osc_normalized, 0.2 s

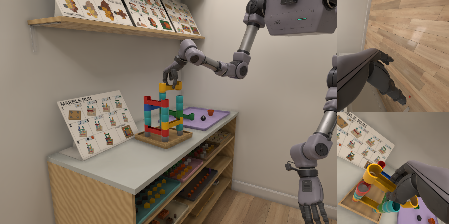R 496 -375 1052, 0 0 -100, 34 -94 0, 22, tips 15 27 124, 22 64 125, 5 63 125, -12 43 56, -28 40 51. L 323 352 662, -40 37 -84, -91 -28 31, 96, tips 15 12 123, 26 -105 124, 5 -106 125, -16 -106 122, -40 -102 103. Base. Camera 1145 712 1224, -49 -84 -24, -86 51 0

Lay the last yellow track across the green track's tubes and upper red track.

[0.000, 0.004, -0.012, 0.000, 0.000, 0.000, 0.86, 0.000, 0.000, 0.000, 0.000, 0.000, 0.000, 0.000, 0.000, 0.000, 0.000, 0.000, 0.000, 0.000, 0.000, 0.000, 0.000, 0.000, 0.000, 0.000, 0.000, 0.000, -1.00, 0.000, 0.000, 0.000, 0.000, 0.000, 0.000, 0.000, 0.000, 0.000, 0.000, 0.000, 0.000, 0.000, 0.000, 0.000, 0.000, 0.000, 0.000]
